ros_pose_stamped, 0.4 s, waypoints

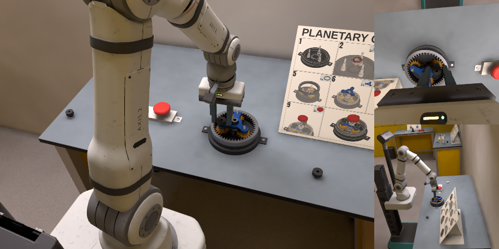R 441 -60 78, 0 0 -100, -9 100 0, 31. Camera -187 -273 710, 64 33 -70, 39 -92 -7
pose: {position: {x: 0.4408, y: -0.0598, z: 0.0777}, orientation: {x: 0.043, y: -0.999, z: -0.001, w: 0.000}}
gripper: {position: 0.0313}

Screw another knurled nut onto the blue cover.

pose: {position: {x: 0.4375, y: -0.0683, z: 0.0998}, orientation: {x: 0.073, y: -0.997, z: -0.001, w: 0.001}}
gripper: {position: 0.0453}
